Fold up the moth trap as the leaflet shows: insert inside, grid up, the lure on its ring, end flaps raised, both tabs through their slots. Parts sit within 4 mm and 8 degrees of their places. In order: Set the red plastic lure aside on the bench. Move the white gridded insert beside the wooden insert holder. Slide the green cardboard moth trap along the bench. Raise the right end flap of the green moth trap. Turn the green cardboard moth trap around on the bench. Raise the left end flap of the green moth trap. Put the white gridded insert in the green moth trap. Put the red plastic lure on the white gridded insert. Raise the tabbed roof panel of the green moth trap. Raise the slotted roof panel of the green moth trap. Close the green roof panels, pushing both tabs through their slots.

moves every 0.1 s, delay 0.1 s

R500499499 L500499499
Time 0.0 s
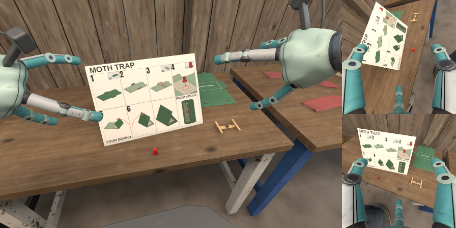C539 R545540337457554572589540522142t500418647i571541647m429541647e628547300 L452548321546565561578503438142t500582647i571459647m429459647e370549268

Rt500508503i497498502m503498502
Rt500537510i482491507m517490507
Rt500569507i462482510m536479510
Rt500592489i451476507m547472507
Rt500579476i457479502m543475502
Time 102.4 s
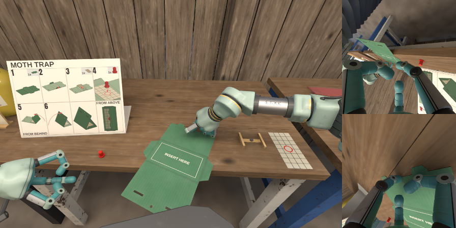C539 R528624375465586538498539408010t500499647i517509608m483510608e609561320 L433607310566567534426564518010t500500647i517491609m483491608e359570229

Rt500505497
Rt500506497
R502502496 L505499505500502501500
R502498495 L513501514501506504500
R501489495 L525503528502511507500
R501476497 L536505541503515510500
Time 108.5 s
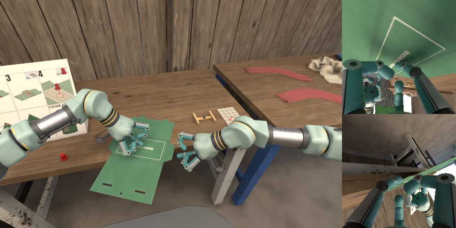C540 R510627343427567515433436463010t500500647i517509608m483510608e618575308 L473624355550586507435532569011t500497645i517491609m483491608e400575296

R479504507 Lt500504502
R486494505
R493487502e495494507 Lt500505503
R497483500e498491505 Lt500506503
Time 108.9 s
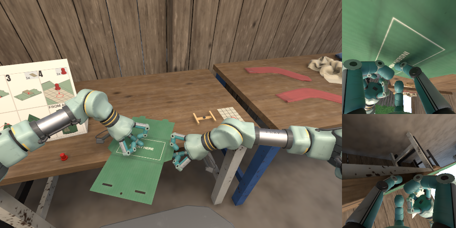C540 R504629346427567515433436463010t500500647i517509608m483510608e612579312 L473624355550586507435532569012t500497645i517491609m483491608e400576296

R497481499e498490505 Lt500507504
R494482500
R490483501 Lt500507504
R487487502t500504498 Lt500508504
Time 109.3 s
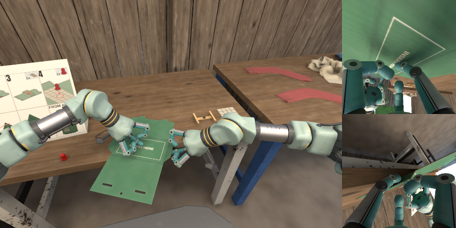C539 R503624346428567516433436463012t500497648i517509608m483510608e611577314 L473624355550586507435532569011t500498645i517491609m483491608e400576296

R485491502t500505497 Lt500508505
R485495503t500507496 Lt500508505
R485498502t500508496 Lt500508505
R488501501t500506497
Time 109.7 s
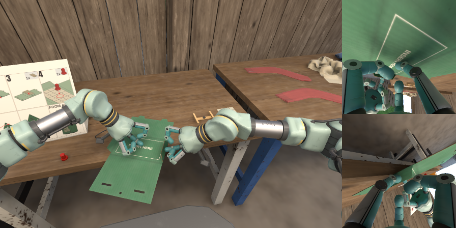C539 R498622347428567516433436463010t500500647i517509608m483510608e608576316 L473624356550586507435532569011t500499646i517491609m483491608e400575296

R492502500 Lt500509504
hold
Rt500499500 Lt500510505
Rt500498501
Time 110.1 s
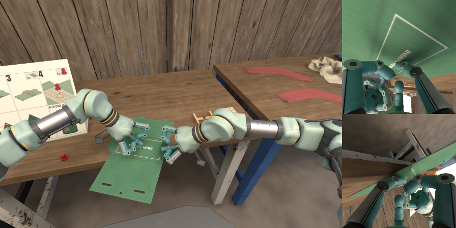C539 R496623347427567516433436463012t500504645i517509608m483510608e606577318 L473624355550586507435532569010t500499646i517491609m483491608e400576296

hold
Rt500497502 Lt500510505
R500500500
Rt500496503
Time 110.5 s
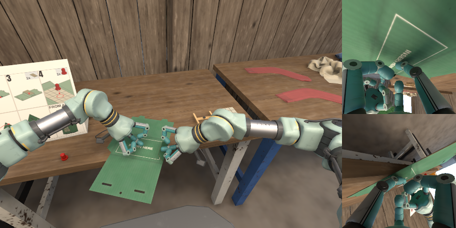C539 R496623348427567516433436463012t500503645i517509608m483510608e606577318 L473624356550586507435532569010t500499646i517491609m483491608e400575296

Rt500496503 Lt500510505
Rt500496503
Rt500496502 Lt500511505
hold
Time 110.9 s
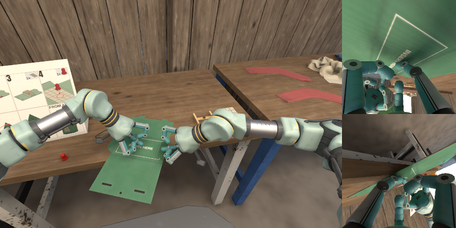C539 R496623348427567516433436463010t500501647i517509608m483510608e606578318 L473624356550586507435532569010t500499646i517491609m483491608e400576296

Rt500496501
Lt500511506
hold
Rt500497502
hold
R502497499
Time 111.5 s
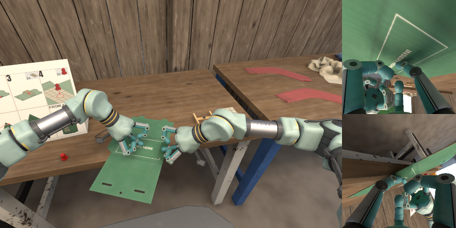C539 R496623348427567516433436463010t500500646i517509608m483510608e606578318 L473624356550586507435532569010t500499647i517491609m483491608e400575296

R505495498 Lt500512505
R509494497t500498501
R512495496
R514497496 Lt500512506
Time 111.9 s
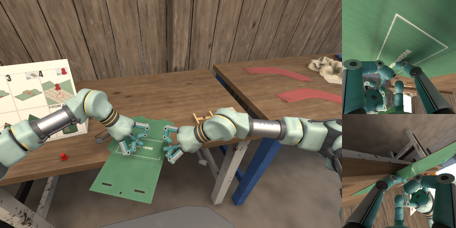C539 R498622347428567516433436463011t500499648i517509608m483510608e607577317 L473624355550586507435532569010t500499646i517491609m483491608e400575296

R516498496t500499500
R513491497t500502499
R510481498e508487497
R508468499e507482499
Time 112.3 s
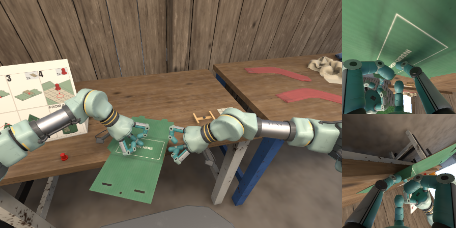C539 R503621346428567516433436463011t500498648i517509608m483510608e611576314 L473624355550586507435532569010t500500647i517491609m483491608e400575296

R507460500e507477500 Lt500512506
R506462500
R504470499 Lt500513506
R502482499
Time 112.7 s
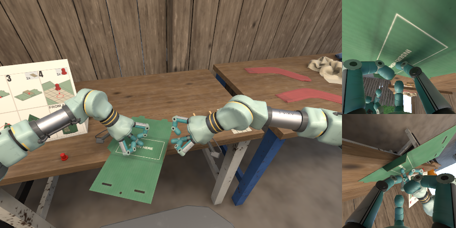C539 R505609347427567516433436463010t500500647i517509608m483510608e614569314 L473624355550586507435532569010t500500647i517491609m483491608e400575296

hold
hold
R500498500
hold
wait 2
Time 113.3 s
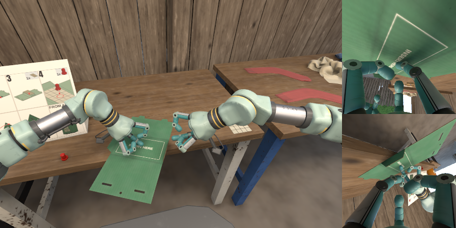C539 R506606347427567516433436463010t500500647i517509608m483510608e615567314 L473624355550586507435532569010t500500647i517491609m483491608e400575296

hold
R500499500
Lt500513505
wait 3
L499499498498489494500
L498494497496478487500
L497488497494468481500
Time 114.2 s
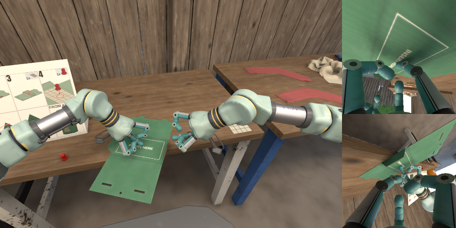C539 R506606347427567516433436463010t500500647i517509608m483510608e615567313 L473624355551586507434534567010t500501646i517491609m483491608e399576296

R497499499501498499500 L495484496493465479500
R490499501503489496500 L487480492493464478500t500507503
R482500504507478491500 L477478487494467479500t500493497
R474501507509469488500 L461480481496477485500t500489496
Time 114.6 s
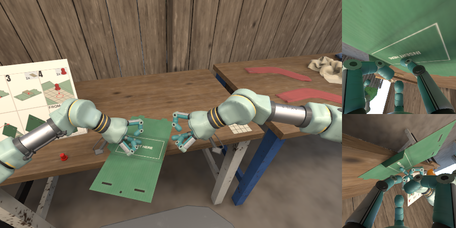C540 R505606347428568514433437460010t500500647i517509608m483510608e614566314 L472619354563575523424553537018t500512652i517491609m483491608e392585286

R469502508511463486500 L449483475497487491500t500488495
R466502509512461485500 L441487469
R464503509512461485500 L440492464
R458509511511465486500 L443499457
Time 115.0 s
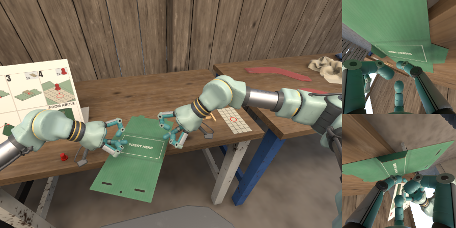C540 R497607349436577496446452431010t500500647i517509608m483510608e599562325 L458614348566567534426564519010t500501647i517491609m483491608e379587271

R451516513509471489500 L447504452
R446523515506481493500 L451508449
R447528515 L456511451
R459530512502497498500 L471517461
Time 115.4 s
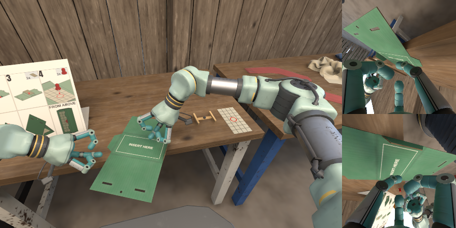C540 R482612353451586485468466411010t500500647i517509608m483510608e576559334 L440615333566567534426565518010t500500647i517491609m483491608e368584252

R474530508 L488523473
R488525504 L503526485
R496518501 L511525492
R500510500 L517517494
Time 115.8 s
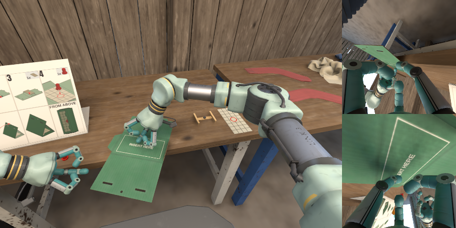C539 R471622357453587484471468410010t500500647i517509608m483510608e563564337 L433621323567567534426565518010t500500647i517491609m483491608e365584239

L520508493
L525502488
L529500483
Rt500497502 L533499480
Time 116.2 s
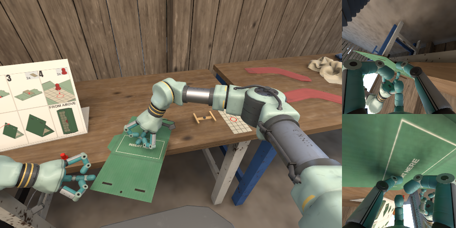C539 R471624357453587485470468410011t500502646i517509608m483510608e562565336 L437626321567567533426565519010t500500647i517491609m483491608e365587240

L535499480
Rt500496503 L537499482
Rt500495503 L538499484
L539498486
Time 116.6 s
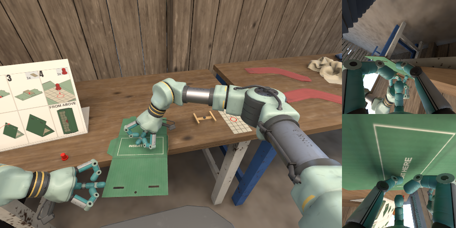C539 R471624357453587485470468410011t500503645i517509608m483510608e562565336 L448626316566567533426564518010t500500647i517491609m483491608e367589240

Rt500494503 L539498488
Rt500493503 L540499491
L540499494
Rt500493504 L539499497e520518528
